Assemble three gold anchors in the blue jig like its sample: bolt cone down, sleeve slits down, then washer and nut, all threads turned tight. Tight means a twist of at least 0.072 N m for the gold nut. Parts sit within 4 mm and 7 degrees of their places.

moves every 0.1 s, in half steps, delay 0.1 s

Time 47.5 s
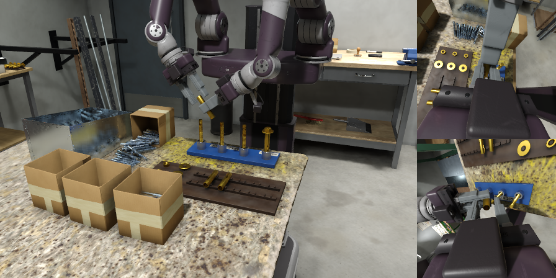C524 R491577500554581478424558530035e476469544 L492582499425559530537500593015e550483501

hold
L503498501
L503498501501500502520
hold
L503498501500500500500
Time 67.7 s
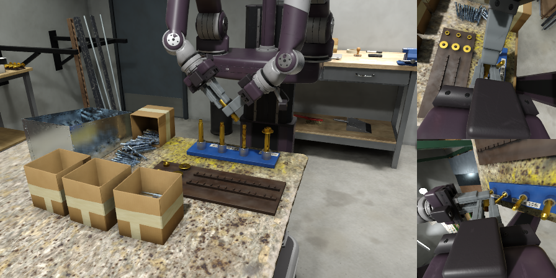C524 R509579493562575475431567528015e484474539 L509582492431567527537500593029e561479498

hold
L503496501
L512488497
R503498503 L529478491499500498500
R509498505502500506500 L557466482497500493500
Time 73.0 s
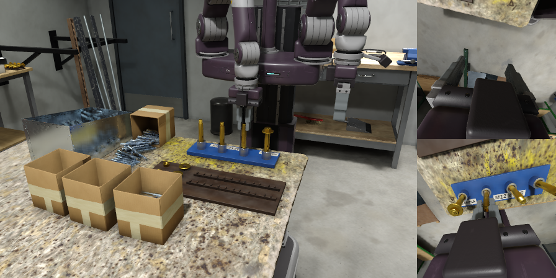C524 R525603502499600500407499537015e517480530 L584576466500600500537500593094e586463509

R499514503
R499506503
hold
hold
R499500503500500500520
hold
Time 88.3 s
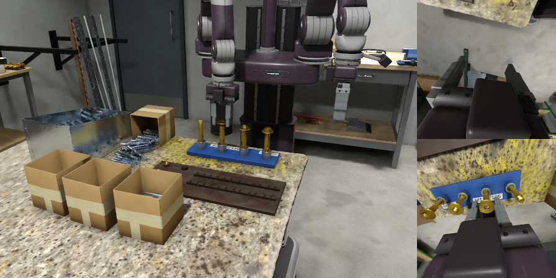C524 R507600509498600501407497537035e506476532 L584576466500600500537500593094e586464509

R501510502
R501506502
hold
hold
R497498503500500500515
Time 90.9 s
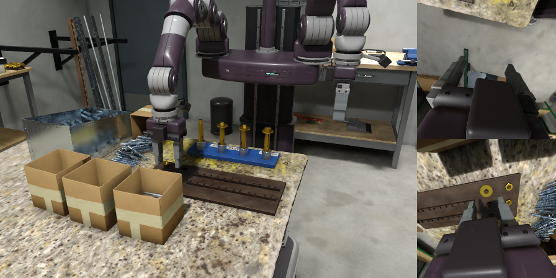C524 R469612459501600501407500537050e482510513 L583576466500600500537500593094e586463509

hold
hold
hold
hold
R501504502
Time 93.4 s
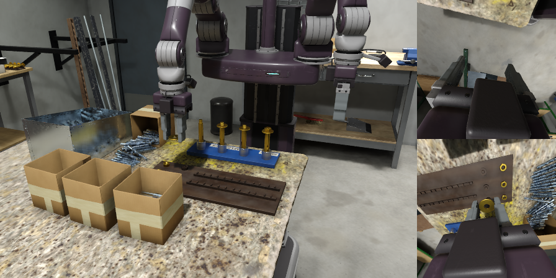C524 R474596473499600499407500537035e485490521 L584576466500600500537500593094e586463509

R550496642
R549500640
R547502634e521454541 Le500500500
R538506607
R526512576
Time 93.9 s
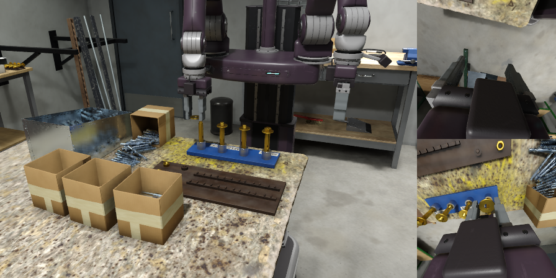C524 R487594509499600499407500537035e491472536 L584576466500600500537500593094e586464509

R514514542
R504512516
hold
hold
hold
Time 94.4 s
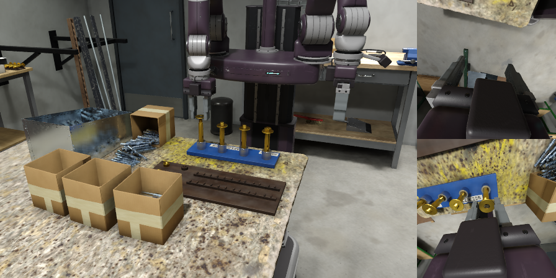C524 R490597517500600500407500537035e493472537 L583576466500600500537500593094e586464509

hold
R501500502
hold
hold
hold
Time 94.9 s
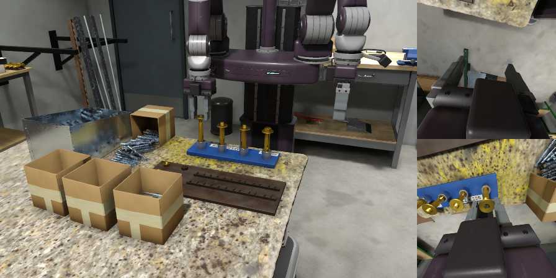C524 R490597517500600500407500537035e493472537 L583576466500600500537500593094e586464509

R499500503
R500504500498500501500
R499506498499500503500
R499506498
R499504498
R500504500
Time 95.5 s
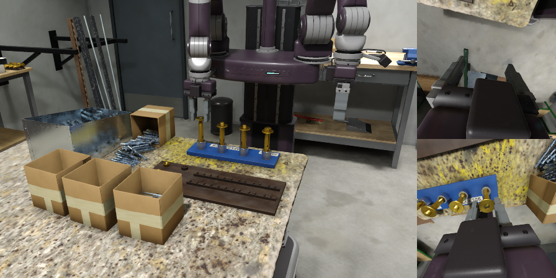C524 R490599516499600500407499537035e493473536 L583576466500600500537500593094e586464509

R499508503
R500510504
R501512502
R501512502
hold
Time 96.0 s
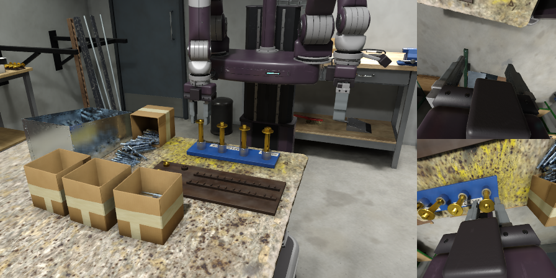C524 R490601516499600500407499537035e493475534 L583576466500600500537500593094e586464509

hold
hold
R499500503500500500515
hold
hold
hold
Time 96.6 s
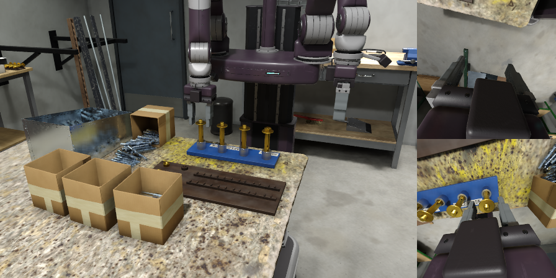C524 R490603516499600500407499537050e493476533 L583576466500600500537500593094e586464509

R501492502
R501484502
R499474503500498500484
R499464503
R495466498500490500500
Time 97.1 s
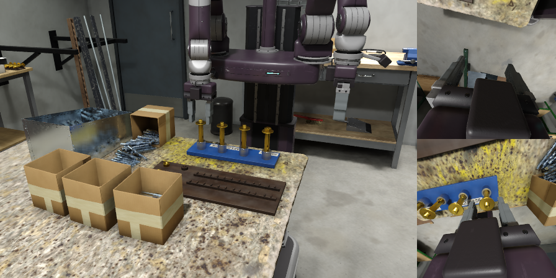C524 R490599515499600500407499536036e493474535 L583576466500600500537500593094e586464509

R484478487500476500500
R470490473500454500500
R457496457501430502500
R447500448501412502500
R443504443500402500500
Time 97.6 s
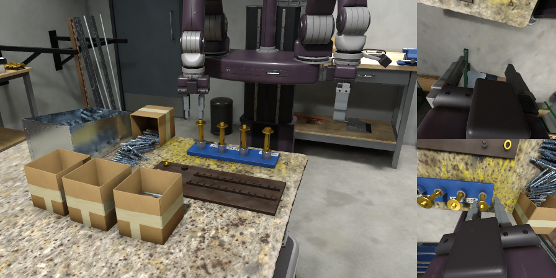C524 R484594509499600500400499502034e490472537 L584576466500600500537500593094e586464509

R440518442500400500500
R440538442501400502500
R446556446499408503500
R454568454499422503500
R465564466499444503500
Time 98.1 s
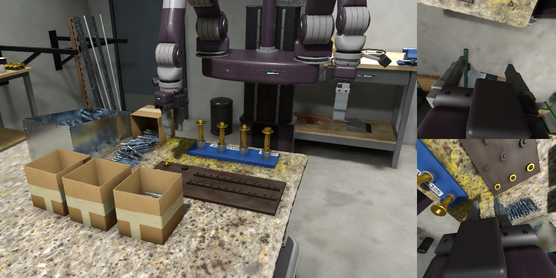C524 R468603493501600500438501422034e480484528 L583576466500600500537501593094e586464509

R480546482498468501500
R493522494498486501500
R501508502
hold
R501498502
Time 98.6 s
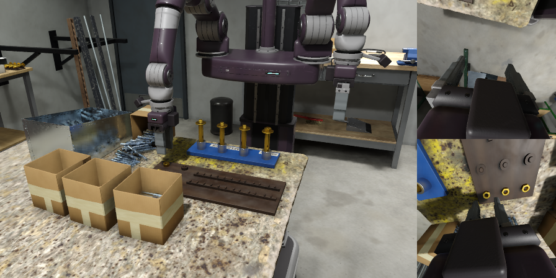C524 R463614488500600501463501407034e476495522 L583576466500600500537500593094e586463509

hold
hold
hold
hold
R501504502
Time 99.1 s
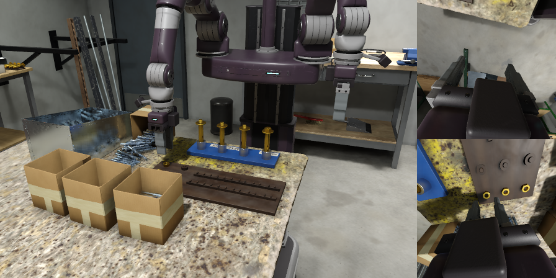C524 R463614488500600500463500407034e476495522 L583576466500600500537500593094e586464509

R500512500
R500526500
R501536502
R501540502
R501540502
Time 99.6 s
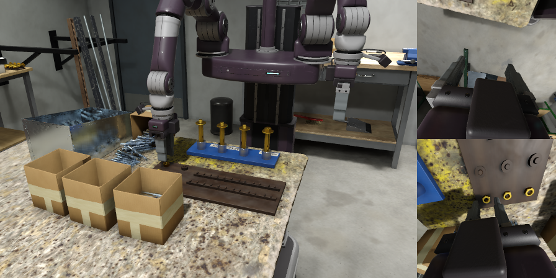C524 R463620488500600500463500407034e475499520 L583576466500600500537500593094e586464509

R501528502
R501516502498500501479
hold
hold
hold
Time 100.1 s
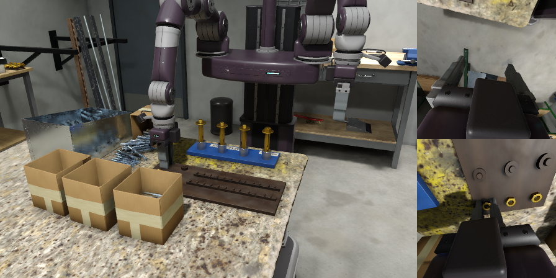C524 R464626488500600500463500407018e475505518 L583576466500600500537500593094e586464509

R498496501
R498484501500502500492
R501466502500500500500
R502438506500490500500
R504410505500476500500
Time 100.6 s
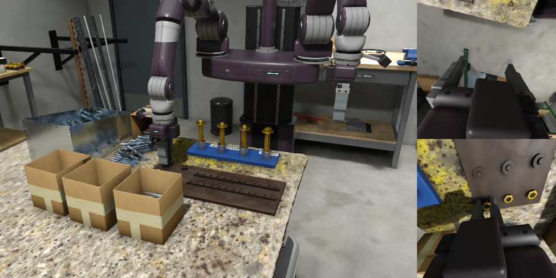C524 R464621488500600500464500407018e475502519 L583576466500600500537500593094e586464509

R516394509502454499500
R533394513503432501500
R556414517503412501500
R577442521502400499500
R591470524502398499500
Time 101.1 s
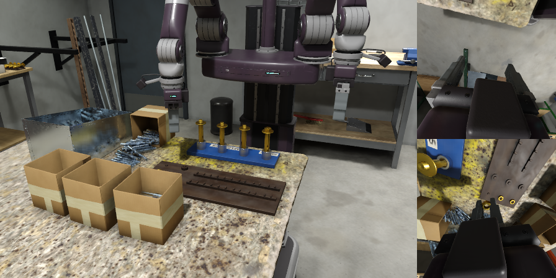C524 R473596490499600499523500403018e483481529 L583576466500600500537500593094e586464509

R600490525502398499500
R604498528502396499500
R604498528502396499500
R604500528501402497500
R604500528499414498500
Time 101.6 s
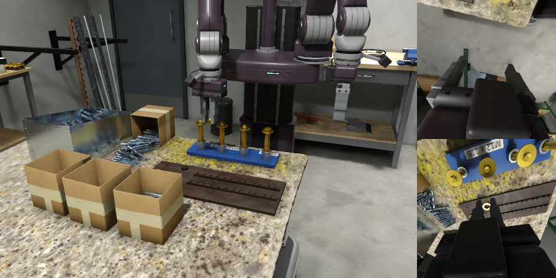C524 R500593496499600500594501465018e499475532 L584576466500600500537500593094e586464509

R596500526499436498500
R589500525501458497500
R568506520501478497500
R545512515
R523512508
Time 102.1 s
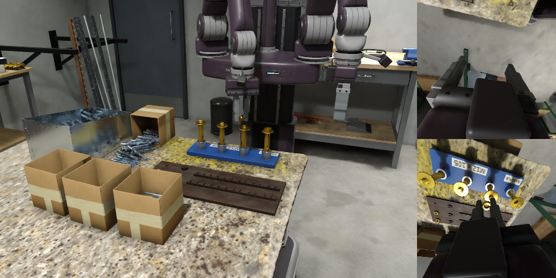C524 R523594502499600500600501508018e514474535 L584576466500600500537500593094e586464509

R506510504
hold
R499500503
hold
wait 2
R499502503
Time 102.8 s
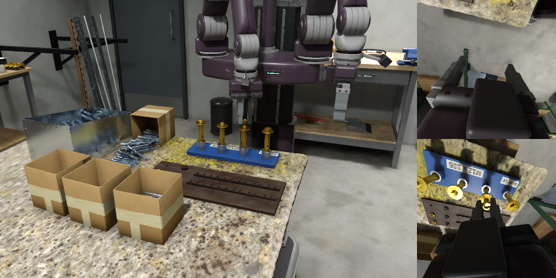C524 R525596502500600500600500508018e516476534 L584576466500600500537500593094e586464509

R499506503
R499506503
R499504503500498500500
R499504503
R500504504
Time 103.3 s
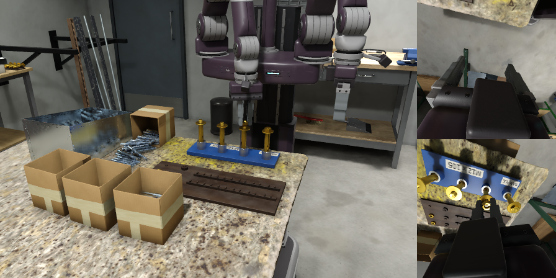C524 R525598502500600500600500508018e516477533 L584576466500600500537500593094e586464509

R500504504
R499504503500508500500
R499504503499548498500
R499504503499588498500
R499504503499606498500
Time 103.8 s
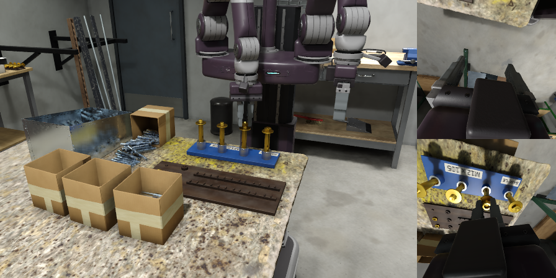C524 R525599503500600500600500493018e516477533 L584576466500600500537500593094e586464509

R499504503499610498500e503500490 Le501500502
R501504502499610498500
R501504502501612497500
R501504504499612498500
R501504504499612498500
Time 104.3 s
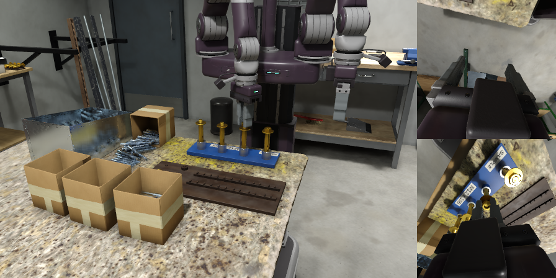C524 R525599502500600500545500411018e517477532 L584576466500600500537500593094e586464509

R501504502501610497500
R499504503501612497500
R499504503499610498500
R499502503499610498500
R499502503501610497500
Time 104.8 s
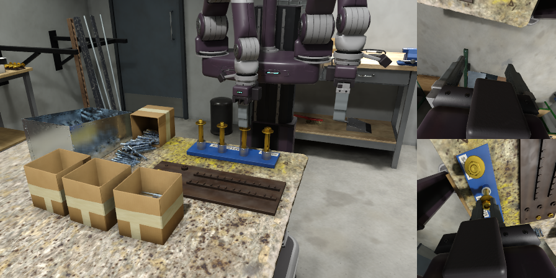C524 R525599502500600500445499417018e517477532 L584576466500600500537500593094e586464509

R499502503501610497500
R499502503499610498500
R500502504499612498500
R501502504501612497500
R501502502501610497500
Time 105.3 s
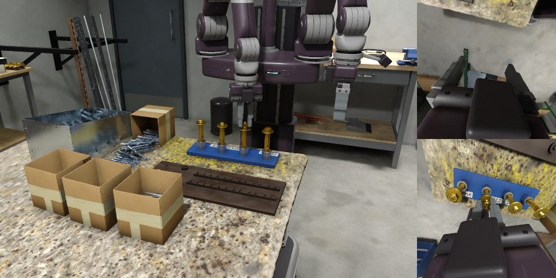C524 R525599502499600500400499506018e517477532 L584576466500600500537500593094e586464509

R499502503499610498500
R499502503499612498500
R500502504499612498500
R500502504499612496500
R499502503499610496500
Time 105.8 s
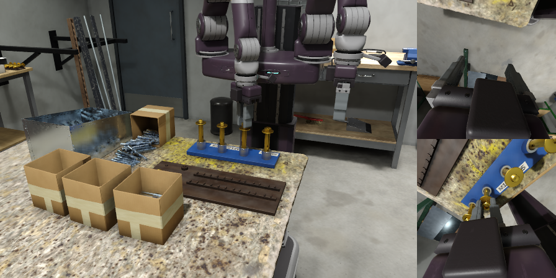C524 R525599502499600500456499590018e517478532 L584576466500600500537500593094e586464509

R499502503499612498500
R501502502499612498500
R501502502499610498500
R499500503499612498500
R500500504499604498500
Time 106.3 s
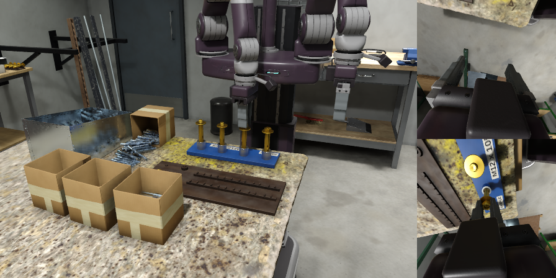C524 R525599502500600500556500583018e516478532 L584576466500600500537500593094e586464509

R500500504500564500500
R499500503500520500500
hold
hold
hold
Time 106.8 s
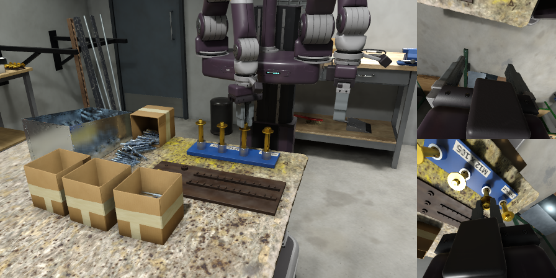C524 R525599502500600500589500546018e516478532 L584576466500600500537500593094e586464509

R499500503500500500511
hold
hold
hold
R500498504500474500500
R500498504500428500500
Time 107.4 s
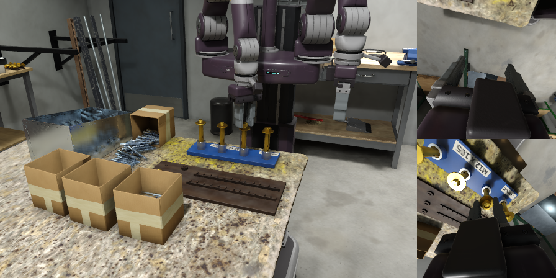C524 R525599502500600500589500546029e516478532 L584576466500600500537500593094e586464509

R499500503500396500500
R499500503498388501500
R499498503498388501500
R499498503500386500500
R499498503500386500500
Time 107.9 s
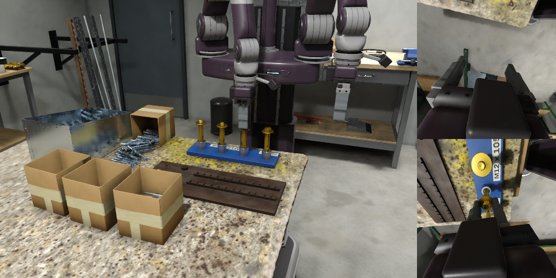C524 R525599503500600500519500598029e516478532 L584576466500600500537500593094e586464509

R499498503500388500500
R499498503501388502500
R499498503499388503500
R499498503498388501500
R499498503500386500500
